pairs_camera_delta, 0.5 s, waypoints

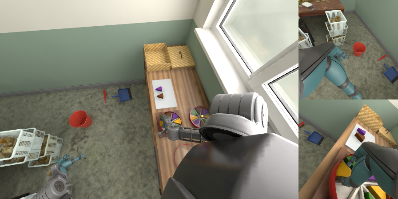R 114 191 859, -2 43 90, -11 -90 42, 20, tips 15 22 124, 15 71 126, 7 45 66, -10 42 59. L -424 321 599, 23 -15 96, 96 -15 -25, 96, tips 15 12 123, 21 -106 124, 4 -106 125, -13 -107 122. Base. Camera 909, 0 -43 -90

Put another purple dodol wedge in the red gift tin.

R: position x=+0 y=-67 z=-1 rotation rx=-0.8 ry=-5.9 rz=+2.8 grip=+7 thumb thumb_x=+0 thumb_y=-5 thumb_z=+1 index index_x=+0 index_y=+6 index_z=+0 middle middle_x=+0 middle_y=-1 middle_z=+7 ring ring_x=+0 ring_y=-1 ring_z=+7 | L: position x=+0 y=+0 z=+0 | base forward=+0 left=+0 turn_left=+0.0
